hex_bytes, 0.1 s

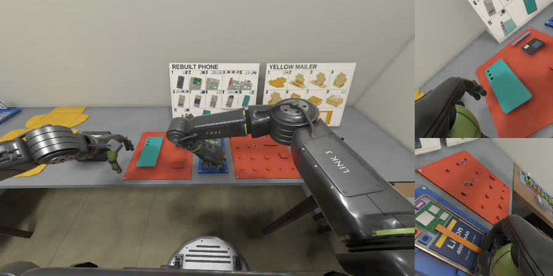R 26 478 311, 2 100 0, 100 -2 -3, 0, tips 17 34 106, 19 55 108, 7 44 70, -10 40 63, -21 40 57. L -298 411 289, 0 100 0, 1 0 -100, 80, tips 16 1 125, 24 -94 126, 7 -94 125, -10 -40 66, -22 -39 59. Base. Camera 487, 0 73 69, 100 0 0

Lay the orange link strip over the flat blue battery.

800800800800800800FBF80D7E77FF8008278008008008008008008008008008008008008008008008002C0800800800800800800800800800800800800800800800800800800
